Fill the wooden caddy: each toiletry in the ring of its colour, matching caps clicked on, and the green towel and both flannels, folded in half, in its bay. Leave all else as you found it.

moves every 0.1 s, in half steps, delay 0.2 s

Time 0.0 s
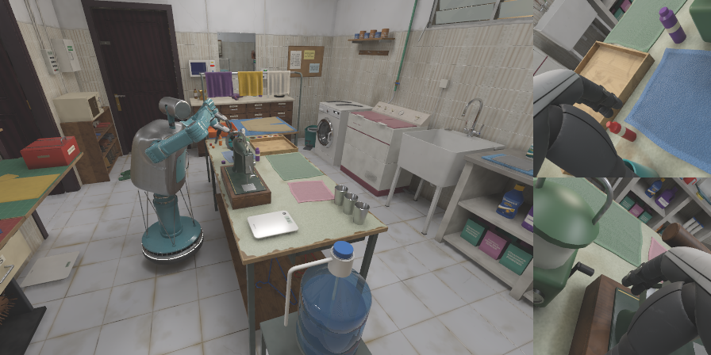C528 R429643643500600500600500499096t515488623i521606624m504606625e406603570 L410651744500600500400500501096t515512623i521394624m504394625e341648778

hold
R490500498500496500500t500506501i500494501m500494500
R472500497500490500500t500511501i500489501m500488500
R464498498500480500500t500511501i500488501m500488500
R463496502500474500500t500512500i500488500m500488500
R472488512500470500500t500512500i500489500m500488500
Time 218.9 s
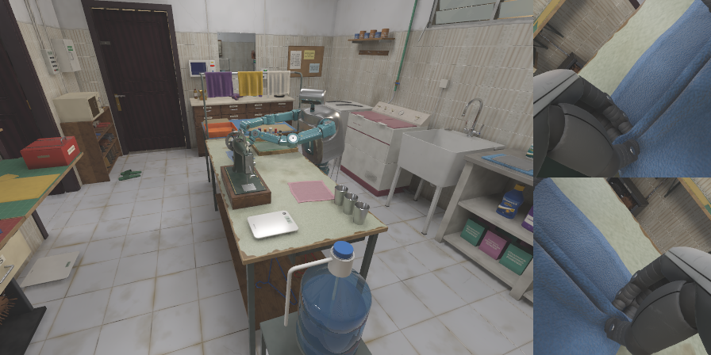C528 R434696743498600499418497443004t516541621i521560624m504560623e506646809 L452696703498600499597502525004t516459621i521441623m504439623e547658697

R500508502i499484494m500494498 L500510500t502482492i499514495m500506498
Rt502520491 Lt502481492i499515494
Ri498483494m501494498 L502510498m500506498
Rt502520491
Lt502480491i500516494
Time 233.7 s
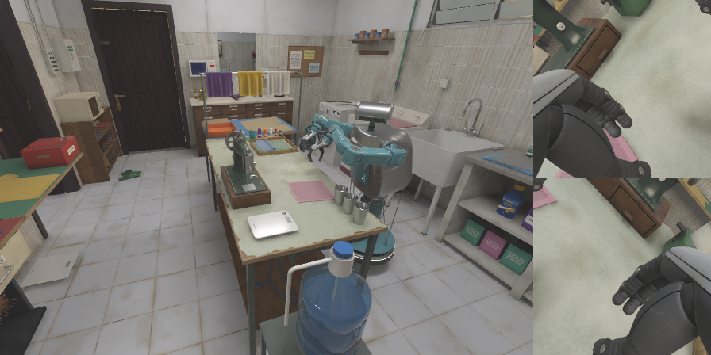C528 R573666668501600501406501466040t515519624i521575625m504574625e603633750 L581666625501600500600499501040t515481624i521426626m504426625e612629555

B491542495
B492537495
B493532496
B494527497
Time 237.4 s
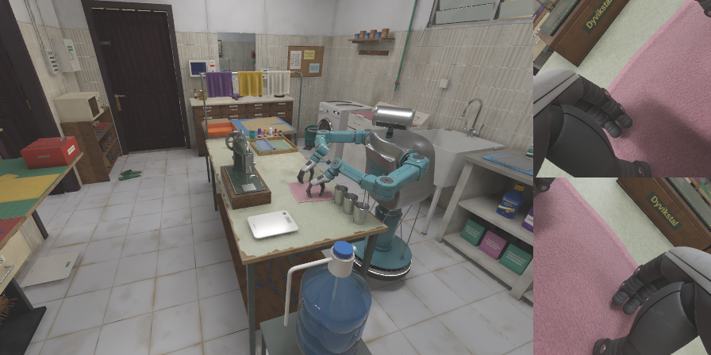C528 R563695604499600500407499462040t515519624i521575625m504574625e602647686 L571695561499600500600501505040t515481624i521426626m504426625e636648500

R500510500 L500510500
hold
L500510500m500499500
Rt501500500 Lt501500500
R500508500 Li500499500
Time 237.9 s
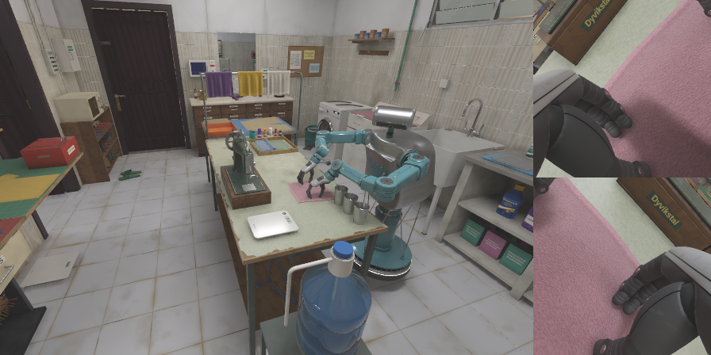C528 R563696604499600499407498462040t515519624i521574625m504574625e602648686 L571696561499600500600501505040t515481624i521426626m504426625e636648500

hold
Lm500499501
Li500499499
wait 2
Rt501503500i500497500m500497500 Lt501497500i500501500m500502500
Rt500505500i500495500m500495500 L500508500t500495500i500503501m500505500
R500506500
Ri500495500m500495500 Lt500495500i500504500m500505500
Rt500504500i500495500m500495500 Lt501495500i500505500m500505500
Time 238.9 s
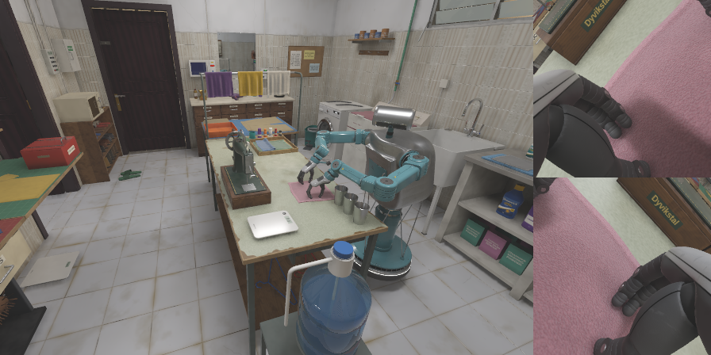C528 R563696604499600499408498462036t515521624i521571625m504571625e602648686 L571696561499600500600501505036t515479624i521427625m504428625e636648500

R500508500t500504500i500495500m500495500 Li500505500m500505500
Rt501504500i500495500m500495500 Lt501495500i500504500m500505500
Rt501505500i500495500m500495500 Lt500495500i500505500m500505500
Rt501505500i500495500m500495500 Lt500495500i500505500m500505500
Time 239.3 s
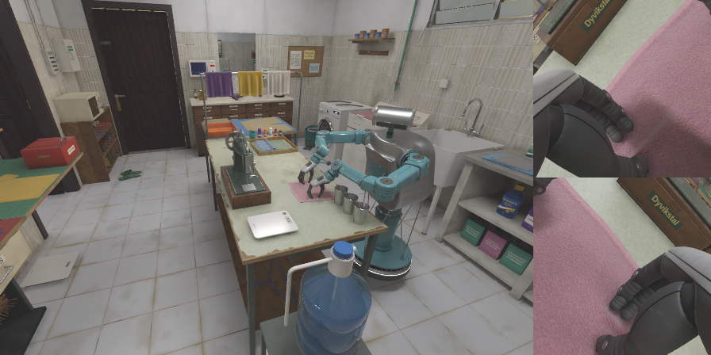C528 R563696604499600499408498462026t514524624i521566625m504565625e602648686 L571696561499600500600501505026t515475625i521432625m504434625e636648500

Rt501505500i500495500m500495500 Lt500495500i500505500m500505500
Rt500505500i500494500m500495500 Lt500494500i500505500m500505500
Rt500506500i500494500m500495500 Lt500494500i500505500m500505500
Rt500506500i500494500m500495500 Lt500494500i500505500m500505500
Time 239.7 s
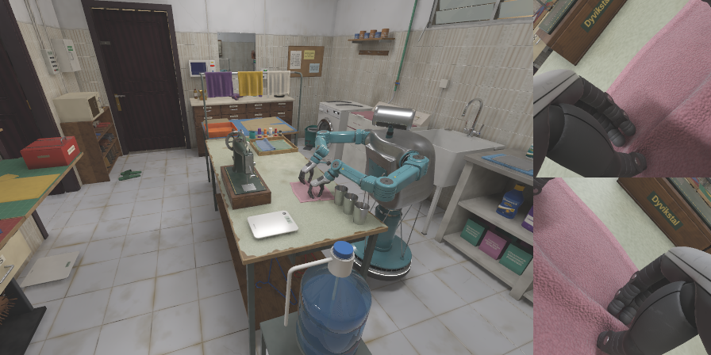C528 R563696604499600499408498462018t515528625i521561626m504560625e602648686 L571696561499600500600501504018t515471625i521437625m504439625e636648500

Rt500506500i500494500m500495500 Lt501494500i500505500m500505500
Rt500506500i500493500m500495500 L500508498t501493499i500505500m500505500
R500508502t500506500i500493499m500495500 Lt501493499i500506500m500505500
Rt500507499i500493498m500494499 Lt500493500i500506500m500505500
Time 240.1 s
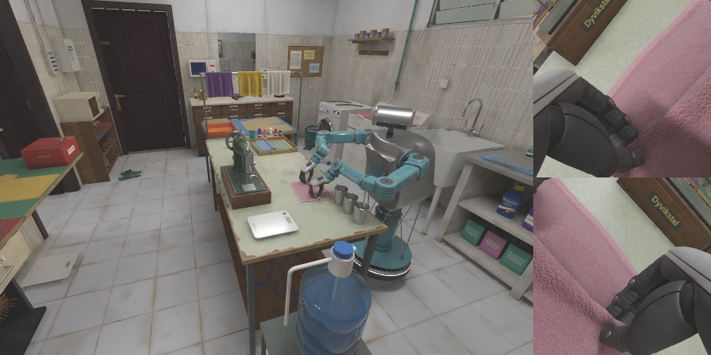C528 R563696604499600499408498462006t515533625i521555626m504555626e602648686 L571696561499600501600501504007t515466625i521443626m504445625e636648500

Rt500503499m500494499 Lt500498499i500507499m500506499
Rt501510497i499493497m500497498 Li500508498m500501499
R500508502t502521492i498486494m500494496 L500510498t501484495i499510496m500506497
R500508502t503531487i497480491m501491494 Lt503472490i498516493m501509495
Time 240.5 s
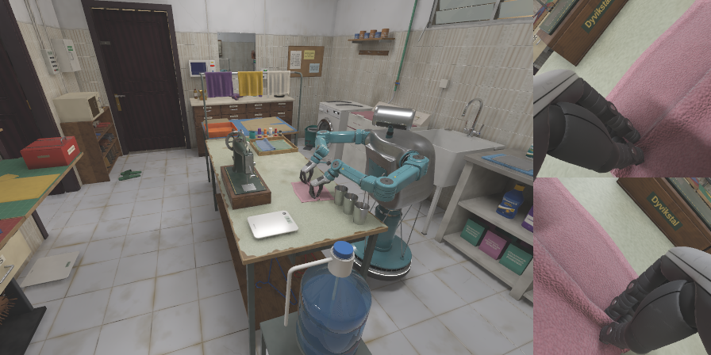C528 R563695604498600499408498462003t515533625i522551626m504551626e602648686 L571695561499600501600501504002t515465626i521447626m504448626e636648500

Rt503533486i497478490m501490495 Lt504464485i497520490m501511494
Ri496479490m501490495 L500508498
hold
hold
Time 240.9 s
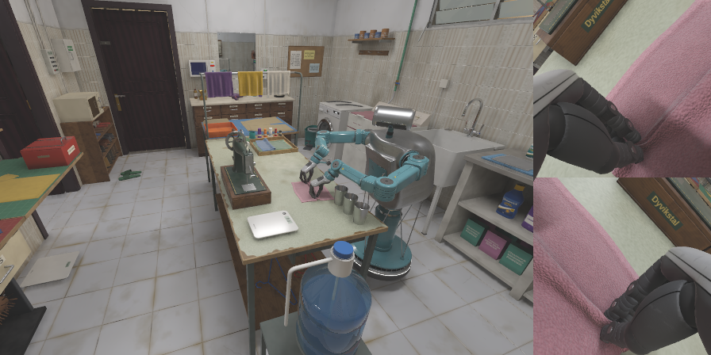C528 R563696604499600499408498462000t515535625i521550625m504551625e602648686 L571695561499600501600501505000t516463625i522449626m505449625e636648500

Ri497479490
R500510502
hold
hold
R498508502
hold
hold
hold
hold
hold
R500510502
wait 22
R500502502 L500502500
R500494502 L500494500
R498488502 L498488500
R500480500 L500480500
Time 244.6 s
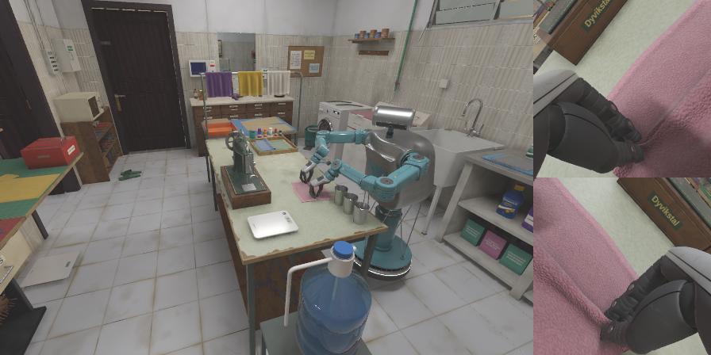C528 R563695604499600499408499462000t515535625i521550625m504551625e602648686 L571695561499600500600501505000t516463625i522448626m505449625e636648500

R500476500 L500476500
R500476498 L500476500
R500474500 L500474502
R500474500 L500472500
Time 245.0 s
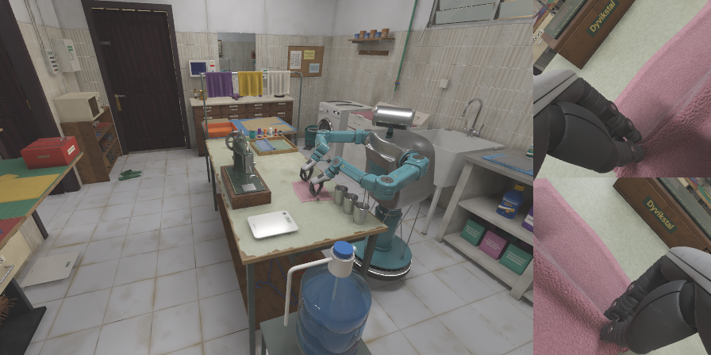C528 R563691604499600499407499462000t515535625i521550625m504551625e602646686 L571691561499600500600501505000t516463625i522448626m505449625e636646500

R500482500 L500482500
hold
hold
hold
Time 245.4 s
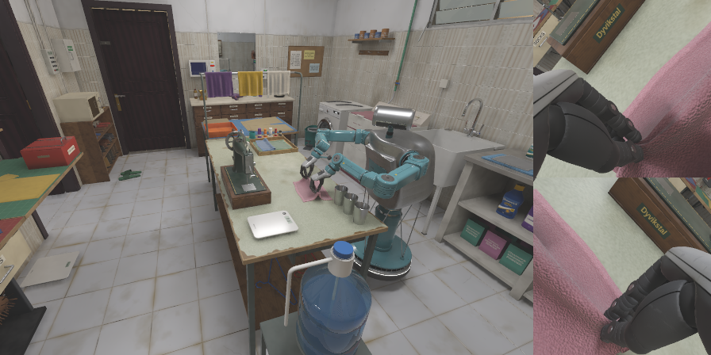C528 R563687604499600499407499462000t515535625i521550625m504551625e602644686 L571686561499600500600501505000t516463625i522448626m505449625e636644500

hold
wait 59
R500490500 L500488500
R500476500 L500476500
R500462500 L500462500
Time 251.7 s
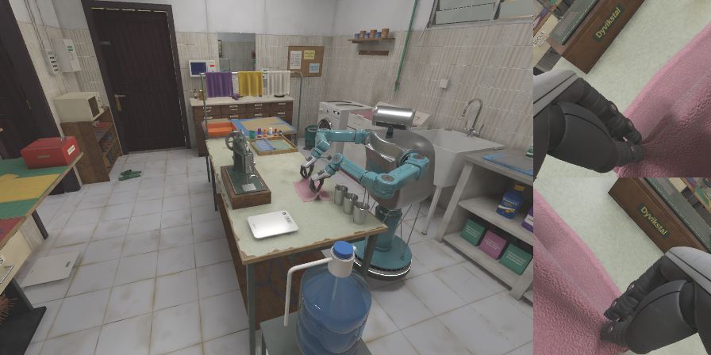C528 R563687604499600499407499462000t515535625i521550625m504551625e602644686 L571686561499600500600501505000t516463625i522449626m505449625e636644500

R500454500 L500454500
R500448500e499468496 L500448500e498468502
R500448500e499466496 L500448500e500466502
R500448500 L500448500
